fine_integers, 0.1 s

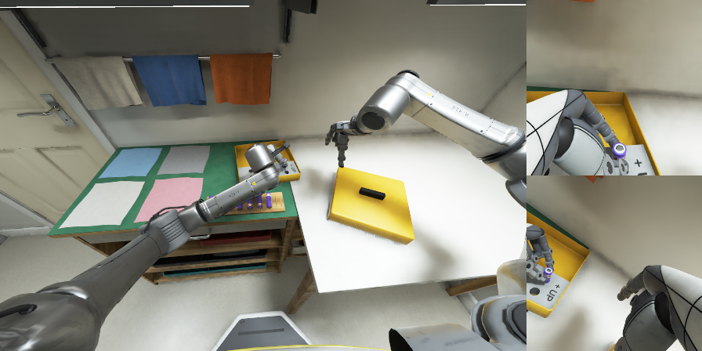R 612 -285 177, 0 0 -100, 100 0 0, 74, tips 9 -10 133, 17 112 134, 7 47 80, -11 44 71. L 704 -132 65, 17 -62 -77, -97 -26 -1, 6, tips 16 -35 134, 17 -65 136, 7 -48 70, -11 -45 62. Base. Head -4 45. Camera 137 -7 563, 70 -4 -71, -6 -100 0
61249,-28476,17691,-22190,-22203,10,7365,874,-1011,13301,1663,11226,13388,662,4724,8049,-1076,4374,7135,70370,-13248,6486,20730,-15966,7605,596,1597,-3463,13376,1684,-6539,13556,742,-4819,6990,-1073,-4547,6233,0,0,0,-644,7904

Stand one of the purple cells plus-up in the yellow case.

61250,-28476,17691,-22206,-22211,13,7355,877,-993,13308,1657,11230,13385,623,4687,8056,-1093,4328,7181,70365,-13244,6511,20730,-15966,7605,601,1594,-3401,13434,1678,-6539,13455,737,-4825,7013,-1075,-4544,6241,0,0,0,-644,7904
